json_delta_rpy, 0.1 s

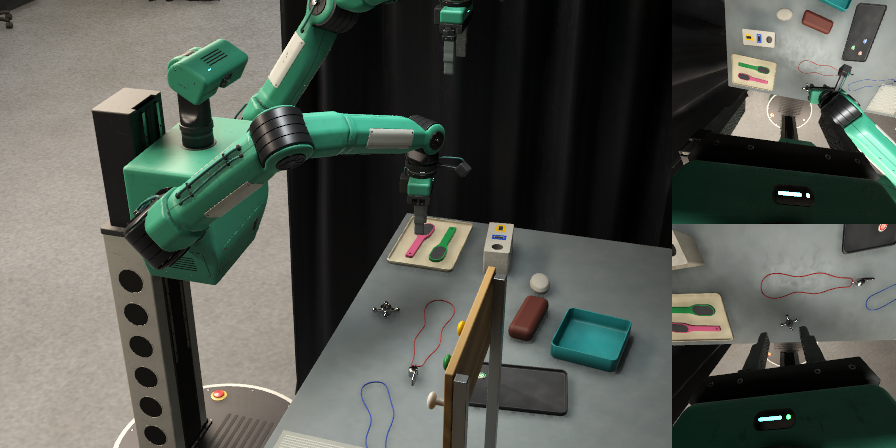R 563 27 239, -1 -1 -100, 13 -99 1, 45. L 598 179 564, 0 0 -100, 0 -100 0, 110. Base. Camera 992 -1720 1219, -30 83 -48, 95 32 -3

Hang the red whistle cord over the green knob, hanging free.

{"right": {"position": {"x": 4.7, "y": 10.9, "z": -21.2}, "rotation": {"roll": 0.1, "pitch": -0.3, "yaw": 0.0}, "grip": 0.36}}
